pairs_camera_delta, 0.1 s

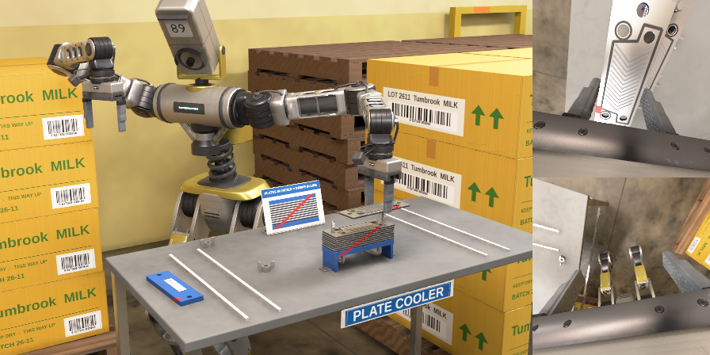R -442 -143 1903, 2 97 25, -85 -12 51, 110. L 279 67 1717, 2 97 25, -53 -20 82, 57. Base. Camera 658, -2 -97 -25

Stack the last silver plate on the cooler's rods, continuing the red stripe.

L: position x=-28 y=-1 z=+19 rotation rx=+0.2 ry=+2.8 rz=+1.2 grip=-18
